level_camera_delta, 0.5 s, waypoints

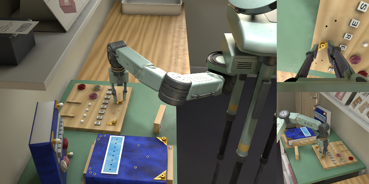R -93 812 1097, 0 100 -1, -99 0 -13, 30. Base. Camera 867, 0 58 81, 100 1 0

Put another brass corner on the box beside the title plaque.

R500512499 B500499500
